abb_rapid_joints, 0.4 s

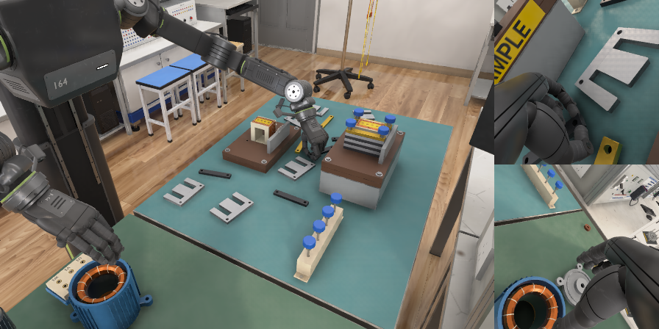R joints 110 82 -124 125 65 -44 31, 452 -289 183, 0 0 -100, 93 37 0, 81, tips 13 -10 103, 18 89 104, 3 90 105, -11 90 102, -24 88 86. L joints 31 49 -38 68 77 -46 -34, 566 369 -2, 0 0 -100, -87 49 0, 4, tips 15 -27 90, 16 -51 91, 5 -37 56, -8 -34 51, -18 -33 46. Torso joints 741. Base. Camera 886 -479 617, -44 68 -58, 85 53 -3
T_ROB_R: MoveAbsJ [110.0,81.8,-123.7,125.4,65.4,-43.5,31.3], vmax, fine, tool0;
T_ROB_R: g_MoveTo 80.6;
T_ROB_R: Set_thumb [12.5,-10.4,103.3];
T_ROB_R: Set_index [17.7,89.0,104.3];
T_ROB_R: Set_middle [3.3,89.6,105.3];
T_ROB_R: Set_ring [-10.5,89.9,102.2];
T_ROB_R: Set_little [-23.7,87.9,85.8];
T_ROB_L: MoveAbsJ [31.3,48.7,-37.6,67.7,77.3,-45.9,-33.6], vmax, fine, tool0;
T_ROB_L: g_MoveTo 4.3;
T_ROB_L: Set_thumb [15.2,-26.9,90.3];
T_ROB_L: Set_index [16.3,-50.9,91.5];
T_ROB_L: Set_middle [5.2,-36.6,55.6];
T_ROB_L: Set_ring [-8.2,-33.7,50.8];
T_ROB_L: Set_little [-17.5,-32.9,45.8];
Set_torso [740.9];
Set_base [0.0,0.0,0.0];

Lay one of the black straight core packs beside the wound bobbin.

T_ROB_R: MoveAbsJ [110.0,81.9,-123.7,125.5,65.4,-43.6,31.3], vmax, fine, tool0;
T_ROB_L: MoveAbsJ [31.0,52.5,-36.8,74.2,78.3,-49.1,-32.0], vmax, fine, tool0;
T_ROB_L: g_MoveTo 0.0;
T_ROB_L: Set_thumb [16.9,-45.5,78.9];
T_ROB_L: Set_index [19.3,-32.9,79.5];
T_ROB_L: Set_middle [5.2,-36.6,53.6];
T_ROB_L: Set_ring [-8.2,-33.6,48.8];
T_ROB_L: Set_little [-17.5,-32.9,43.8];
Set_base [-0.1,0.0,0.0];
